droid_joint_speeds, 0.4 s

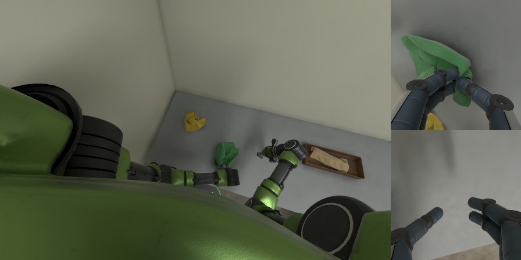R joints 23 -5 98 27 -102 68, 415 -336 937, 6 -21 -98, 2 -98 21, 36, tips 0 -27 145, 12 26 147, -12 26 147. L joints -69 1 76 -2 -90 54, 290 -100 856, 59 1 -81, -77 33 -55, 0, tips 0 9 145, 12 -4 147, -12 -4 146. Torso joints 822. Base. Head 18 66. Camera 89 17 1804, 39 13 -91, 30 -95 0

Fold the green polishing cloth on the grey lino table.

[0.03, 0.03, -0.11, -0.02, 0.01, 0.00, 0.71, 0.000, 0.000, 0.000, 0.000, 0.000, 0.000, 0.000, 0.000, 0.000, -0.18, -0.01, -0.12, 0.04, 0.13, 0.18, 1.00, 0.000, 0.000, 0.000, 0.000, 0.000, 0.000, 0.000, 0.000, 0.000, 0.000, 0.000, 0.000, 0.000, 0.00, 0.00]
